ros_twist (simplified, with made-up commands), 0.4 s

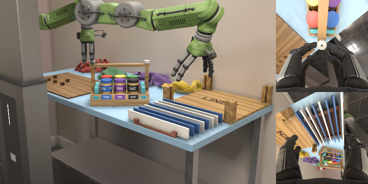R 290 -607 223, 11 33 -94, -95 31 0, 126, tips 18 -74 147, 18 74 147, -18 74 147, -18 -74 147. L 226 -42 208, 0 0 -100, -68 -73 0, 22, tips 18 18 147, 18 -20 147, -18 -15 146, -18 14 145. Base. Camera -818 -1402 532, 69 67 -27, 70 -71 0

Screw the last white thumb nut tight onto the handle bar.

right_twist: {linear: {x: 0.000, y: 0.000, z: 0.000}, angular: {x: 0.00, y: 0.00, z: 0.00}}
right_gripper: {position: 0.126}
right_thumb: {thumb_x: 0.000, thumb_y: 0.000, thumb_z: 0.000}
right_index: {index_x: 0.000, index_y: 0.000, index_z: 0.000}
right_middle: {middle_x: 0.000, middle_y: 0.000, middle_z: 0.000}
right_ring: {ring_x: 0.000, ring_y: 0.000, ring_z: 0.000}
left_twist: {linear: {x: 0.020, y: 0.012, z: 0.000}, angular: {x: 0.00, y: -0.01, z: -1.25}}
left_gripper: {position: 0.007}
left_thumb: {thumb_x: 0.000, thumb_y: 0.005, thumb_z: 0.001}
left_index: {index_x: 0.000, index_y: -0.009, index_z: 0.002}
left_middle: {middle_x: 0.000, middle_y: -0.003, middle_z: 0.000}
left_ring: {ring_x: 0.000, ring_y: 0.003, ring_z: 0.000}
cmd_vel: {linear: {x: 0.000, y: 0.000}, angular: {z: 0.000}}
